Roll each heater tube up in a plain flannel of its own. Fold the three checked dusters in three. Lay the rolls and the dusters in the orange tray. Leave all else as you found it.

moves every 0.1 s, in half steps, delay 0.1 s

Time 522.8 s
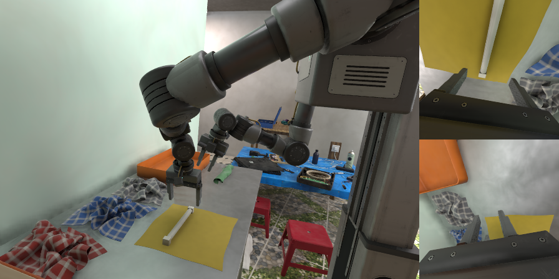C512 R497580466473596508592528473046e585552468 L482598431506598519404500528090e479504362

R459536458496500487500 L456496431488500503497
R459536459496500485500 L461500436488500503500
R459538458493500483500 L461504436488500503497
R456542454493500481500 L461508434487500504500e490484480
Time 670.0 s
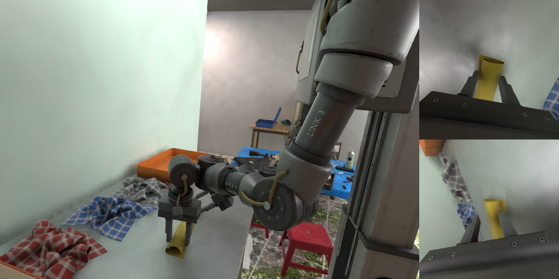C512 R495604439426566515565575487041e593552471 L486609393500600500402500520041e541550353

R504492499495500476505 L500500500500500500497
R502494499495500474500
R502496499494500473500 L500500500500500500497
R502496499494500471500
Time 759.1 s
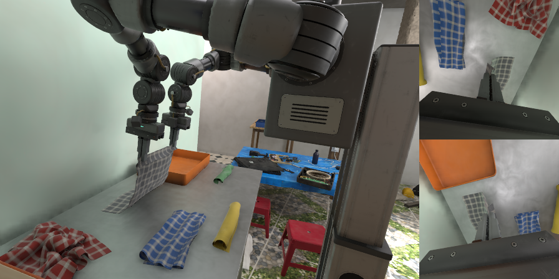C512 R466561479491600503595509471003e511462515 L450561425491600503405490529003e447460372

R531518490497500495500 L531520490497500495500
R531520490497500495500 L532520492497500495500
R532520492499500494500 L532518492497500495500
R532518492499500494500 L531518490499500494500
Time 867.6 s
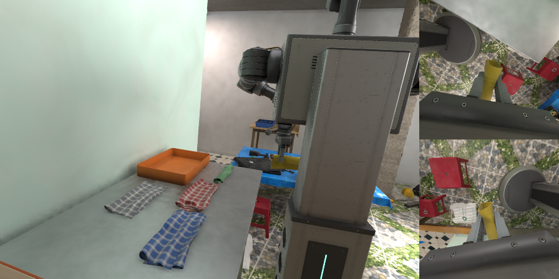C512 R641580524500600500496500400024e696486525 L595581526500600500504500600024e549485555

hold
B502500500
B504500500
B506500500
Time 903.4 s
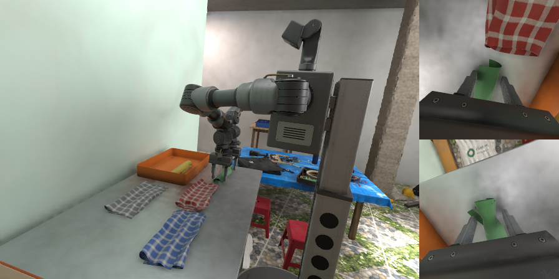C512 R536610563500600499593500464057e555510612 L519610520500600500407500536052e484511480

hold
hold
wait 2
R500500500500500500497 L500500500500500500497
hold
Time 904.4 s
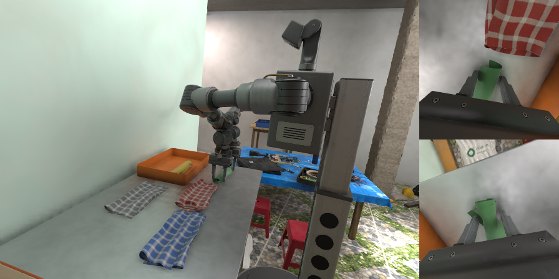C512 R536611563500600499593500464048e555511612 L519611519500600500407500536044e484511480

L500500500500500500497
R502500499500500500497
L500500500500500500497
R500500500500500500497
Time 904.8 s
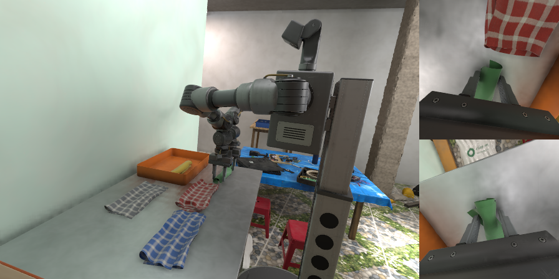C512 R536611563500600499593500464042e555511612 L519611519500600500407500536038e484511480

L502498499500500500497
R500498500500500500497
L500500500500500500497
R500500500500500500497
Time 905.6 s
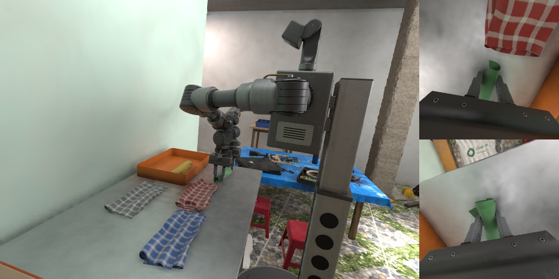C512 R536611563500600499593500464030e555511612 L519611519500600500407500536026e484511480

L500500500500500500497
R500500500500500500497
L500500500500500500497
R500500500500500500497
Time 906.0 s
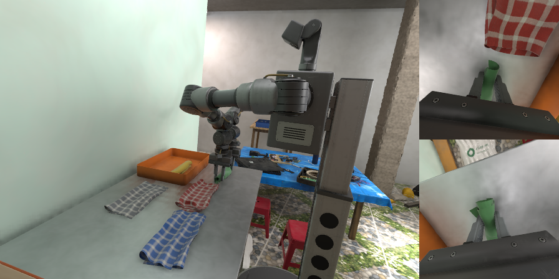C512 R536611563500600499593500464023e555511612 L519611519500600500407500536024e484511480

L500500500500500500497
R500500500500500500497
hold
R502500499500500500497
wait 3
R500496500 L500496500
R500490500 L500492500
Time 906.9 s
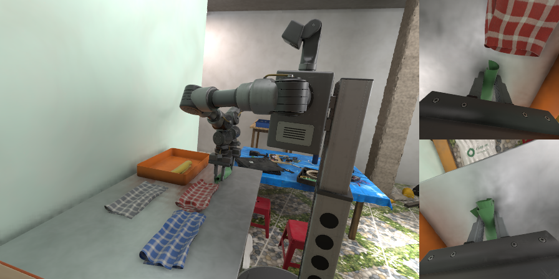C512 R536611563500600499593499464023e555511612 L519611519500600500407500536024e484511480

R498482501 L500484500
R498478501 L499478498
R499474498 L499472498
R499470498 L499470498e499470503
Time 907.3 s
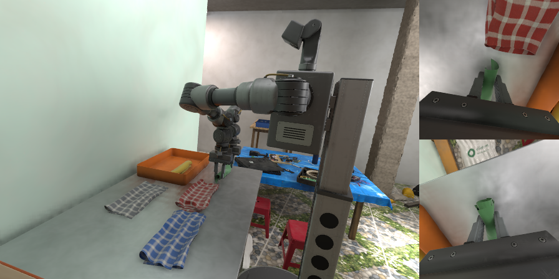C512 R536606563500600499593499464022e555507613 L519606519500600500407500536024e484508480

R498468501 L498468501
R498468501 L498468501
R494466501 L494466501
R488464499 L490464498499498498500
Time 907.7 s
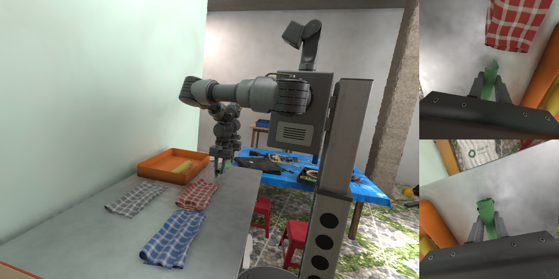C512 R535599563500600499593500464022e556502613 L519599520500600500407500536024e483502480

R480460496501500497500 L482460495498498496500
R473456495500498496500 L475456494498498496500
R466454494497498495500 L468456493498498496500
R462454494497498495500e484456481 L463456493497498495500
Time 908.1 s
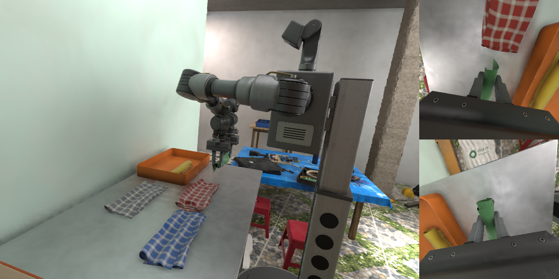C512 R530590562503600498594497465022e554495611 L514590519502600499406503534024e480495475

R459460493497498495500e480460477 L463460492497498495500
R457464494497498495500e483472479 L463464492497498495500
R459474493497498495500 L463474492497498495500
R460482495499498494500 L463482493497498495500
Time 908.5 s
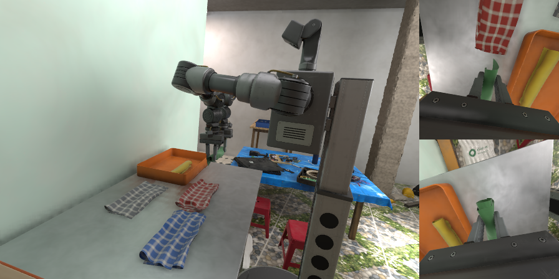C512 R521583561507600497594492467022e550489607 L506583517507600498406507533024e477490469

R460492495499498494500 L462490494497498495500
R460498495498498496500 L462498494497498495500
R457500494497498495500 L459500493499498494500
R454500493499498494500 L458500492498498492500
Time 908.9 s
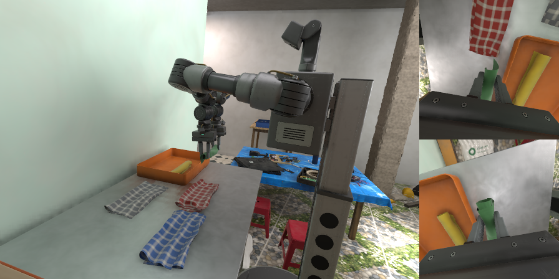C512 R512582560512599495594488468022e545488601 L497582516511599496406512531024e475489464

R454500493499498494500 L456500492496498493500e494496487
R454500493497498495500 L456502492497498495500e495496489
R455500495496498493500e469492455 L459500493497498495500e496498493
R458500496498498492500e467486447 L460500495498498492500e497500495
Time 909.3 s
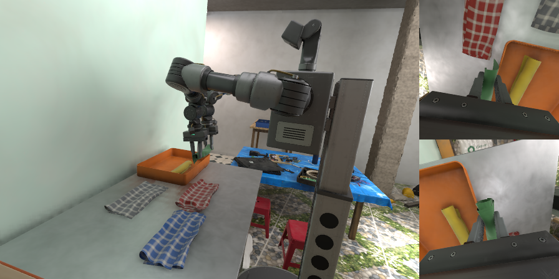C512 R502582559517598494594482470022e538488592 L488582514517598494406517530024e473489462

R461498497499498494500e471490450 L462500496498498492500
R464500495498500496500 L467500496497498495500
R472500498498500496497 L474500497497500495500
R481502502499500494500 L480500501497500495500
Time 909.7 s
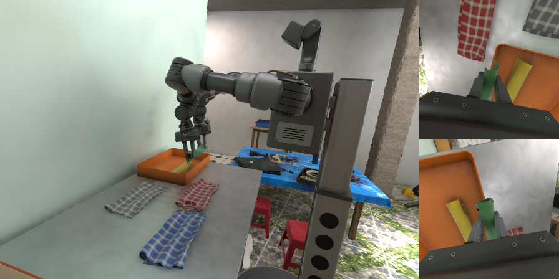C512 R495582558522597493593477471022e533487583 L481582513522597493407523529024e474489462

R486504503499500494500 L486504503498500496500
R487510502 L490510503498500496500
R490516503498500496500 L492516502497500495500
R493522504498500496500 L492522502
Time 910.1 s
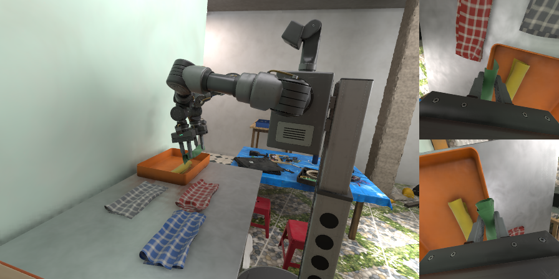C512 R492584558525596492592473471022e530490578 L478584514525596492408527529024e475491465

R493528504500500496500 L493528504500500496500
R493530504500500496500 L495530503500500496500
R496528500 L494528501498500496500
R496524500499500498500 L496526500498500496500
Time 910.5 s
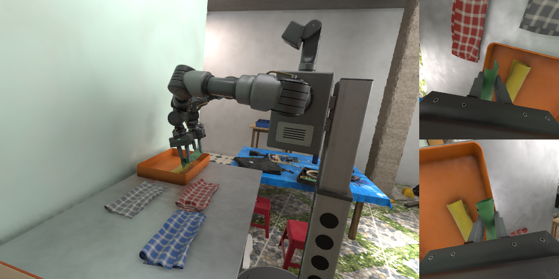C512 R490590559528595491591470472022e527496573 L477590514528595491409530528024e476496467

R498520501 L498520501
R498514501 L498512501
R498506501500500500500 L500506500
hold
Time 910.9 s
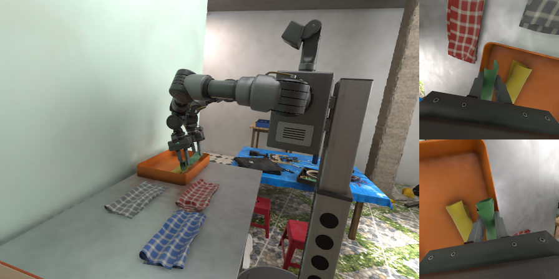C512 R490593559529595490591469472022e526498571 L476593515529595491409531528024e476498469

hold
L500498500
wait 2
R500502500 L500502500
R500506500 L500506500
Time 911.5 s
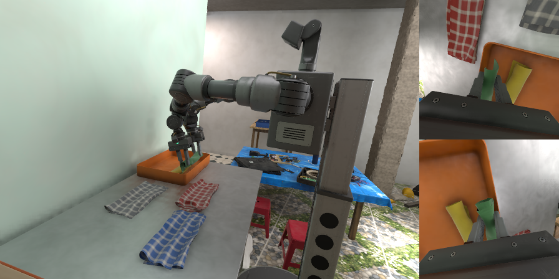C512 R490593559529595490591469472022e526499571 L476593515529595491409530528024e476498469

R500512500 L500512500
R498516501 L497516499
R497518499 L497518499
R497518499 L498520501
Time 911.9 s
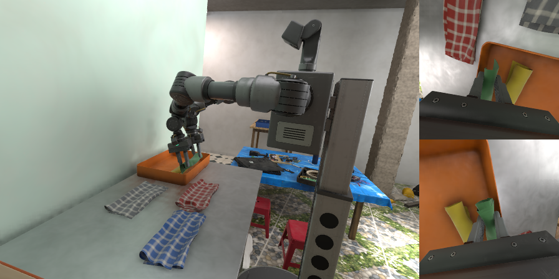C512 R490596559529595490591469472022e526501570 L476596515529595491409530528024e476500469

R498518501 L498520501
R498518501 L498516501
R498516501 L500514500
R500512500 L500512500
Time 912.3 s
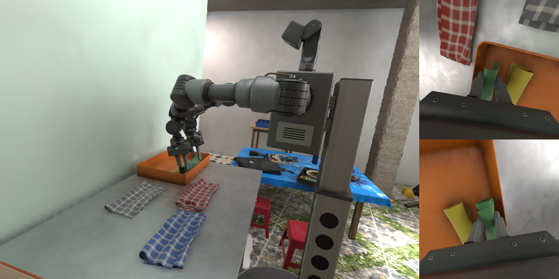C512 R489600559529595490591469472022e525505568 L476600515529595491409531528024e477504470

R500510500 L500510500
R500510500501500502500 L500510500
R500510500 L500510500501500502500
R498510501502500504500 L498510501
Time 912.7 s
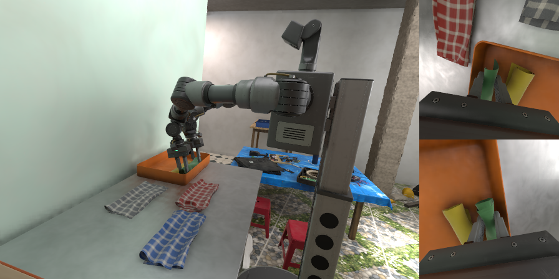C512 R489602559529595491591470472022e526506568 L475602515529595491409530528024e477505471

R496510500502500504500 L498510501502498504500
R496508502503500505500 L498510501503498505500
R496510502502500508497 L496508502502500508500
R495510503503500510500 L495508503502500508500
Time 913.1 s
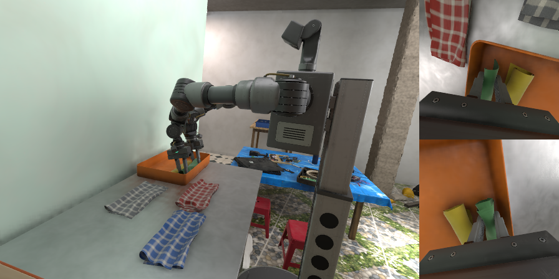C512 R489605559526596492592473472022e526507569 L475605515526596492408527528024e477506470

R493510504503500510500 L493508504503500510500
R492508502503500510500 L492510502503500512500
R492508502503500512500 L492508502505500511500
R492508502503500512500 L494508501504500509497
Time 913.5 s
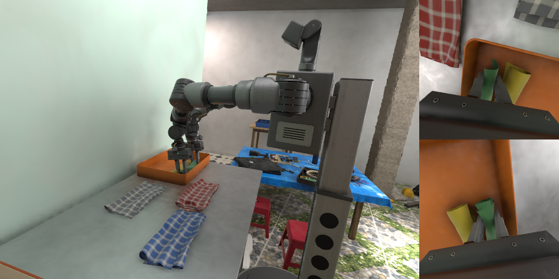C512 R487607560518598494594481471022e528507574 L473607516517598495406518529024e476507468

R494506501503500510500 L495506503503500510500
R495506503503502510500 L495506503503500510500
R495506503503500510500 L495506503503500510500
R494506501503500510500 L494506501503500510500
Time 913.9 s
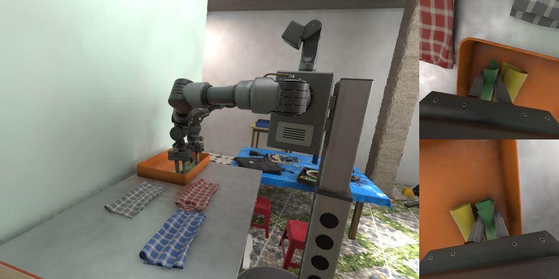C512 R486608561511599496595488470022e529507577 L472608516511599497405512529024e475507467

R494506501503500512500 L494506501503500510500
R496506500503500512500 L494506501504500509500
R496506502503500510500 L495506503504500509500
R496506500501500506500 L496504502502500508500e501494502
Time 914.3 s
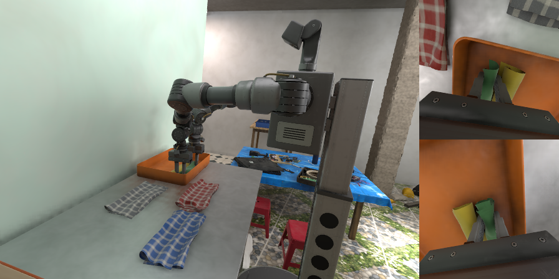C512 R484609561503600498595496470022e531507581 L471609516504600499405504530024e475507466

R496504500502500504500 L498502501501500506500
R498502501502500504500 L498502501
R498502501501500502497
hold
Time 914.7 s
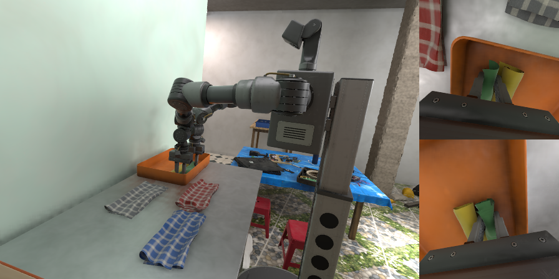C512 R484610561500600500596500471022e531507582 L470610516500600500405500530024e475506466

hold
R500502500
hold
hold
hold
R500504500
L500504500
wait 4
R502504499500500500511 L502504499500500500509
hold
hold
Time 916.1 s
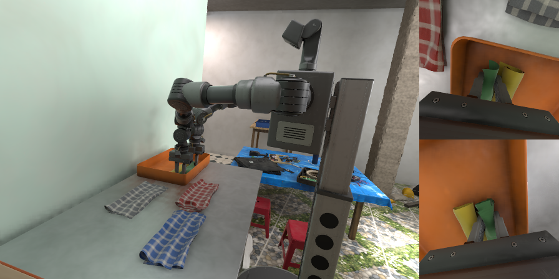C512 R484610561500600500596500471022e531507582 L470610516500600500405500530027e475506466

hold
hold
hold
hold
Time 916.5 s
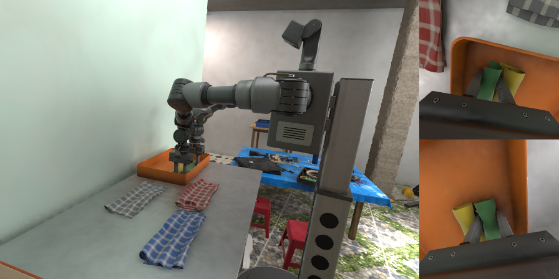C512 R484611561500600500596499471033e531507582 L470611516500600500405500530033e475507466

hold
hold
R502496499 L500496500
R500492500 L500492500
R501486502 L500486500
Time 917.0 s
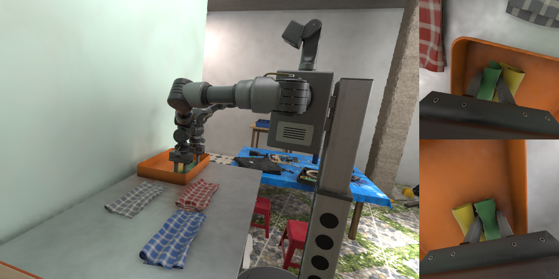C512 R484610561500600500596500471033e531507582 L470610516500600500405500530033e475506466

R501482502 L502482499
R502478499 L502478499
R500474500 L500474500
R500474500 L500474500
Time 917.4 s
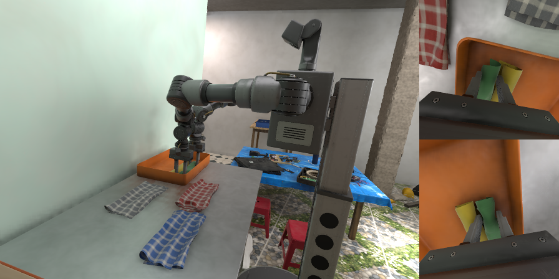C512 R484605561500600500596500471033e532503583 L470605516500600500405500530033e474503465

R502474499e500476504 L502474499
R504470498e501472506 L504470498
R507466496500500500505e503470512 L508466498500500500505
R512462497 L513462496
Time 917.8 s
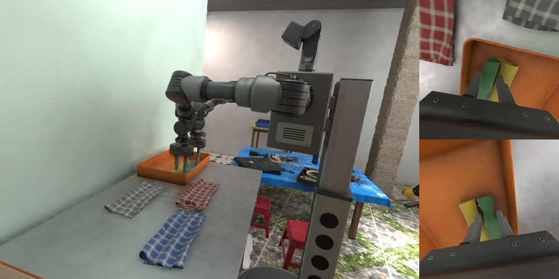C512 R485599561500600500596500471033e532498585 L471599516500600500405500530033e473499463

R516460497 L515460495
R516460497 L515460495
R515464495500500500505 L517464494500500500505
R513472496 L513472496
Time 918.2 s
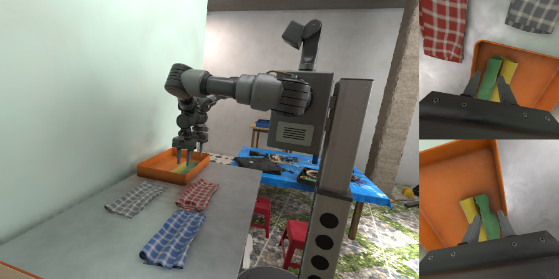C512 R488591560500600500596500471043e534492588 L474591515500600500405500530043e473493461

R510480497 L510482497
L504490498e503484501
L502498499e501494502
Le501498502
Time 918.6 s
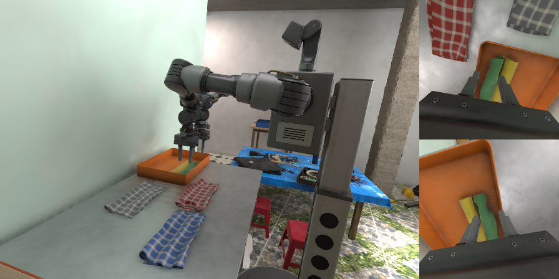C512 R489588559500600500596500471043e535490589 L476588515500600500405500530043e473490461

hold
hold
R509492487 L505492488
R522486472 L512488474
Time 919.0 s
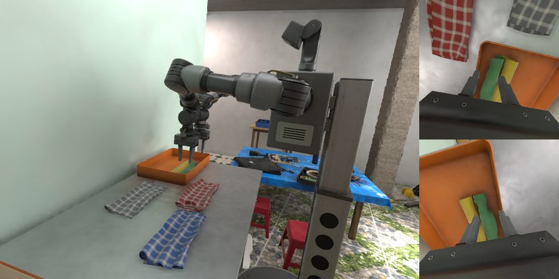C512 R490588559500600500596500471043e535490589 L476588514500600500405500530043e473490460

R534480452 L518480455
R545476438 L527476440
R551476431e496478487 L530476434
R551480431500502500500 L531480431
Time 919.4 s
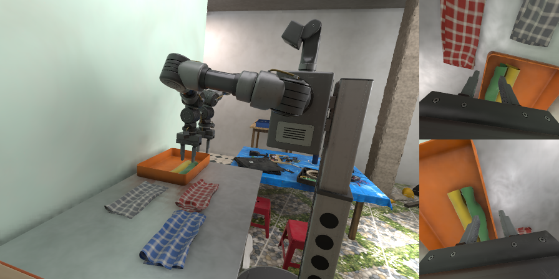C512 R499583547500600500596500471043e535486588 L481583502500600500405500530043e469486450

R551486431500506500500 L530486434499506498500
R551492431499512498500 L530492434499512498500
R551494431499520498500 L528494435500520500500
R552494433499526498500 L528496435500526500500
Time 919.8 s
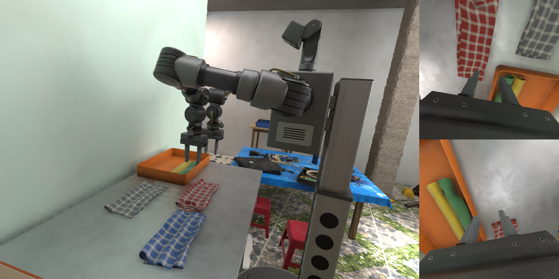C512 R510581532500600500593500462043e532486582 L488581488500600500407500538043e467484438

R541496442500524500500 L525496446499524498500
R528498462500518500500 L517498463497518499500e498490479
R514500482499510498500 L507500483498510501500
R506500495 L503500496
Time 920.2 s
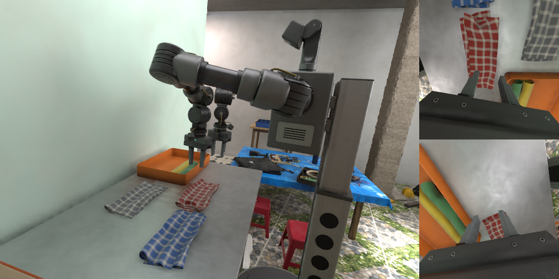C512 R516580523500600500587500450043e530487577 L491580480500600500413500550043e467483433

hold
R500500500
B500500501
B500500511
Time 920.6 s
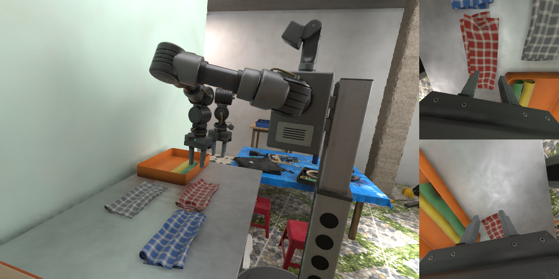C512 R516580523501600500587499450043e530487577 L491580480500600500413500550043e467483433

B500500528
R499500498 L501500497 B500500546
B500500557
L500500494 B500500560
